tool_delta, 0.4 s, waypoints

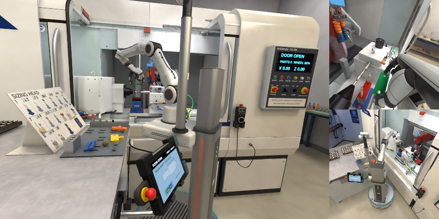R -265 67 1564, -4 95 32, 99 0 13, 57, tips 22 13 177, 21 118 178, 9 64 89, -14 61 80, -31 59 72. Base. Camera 1273, 1 20 98, 100 -4 0

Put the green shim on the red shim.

R511500508500501499485t501519499i501481499m500500500r500500499l501500501 B500500500
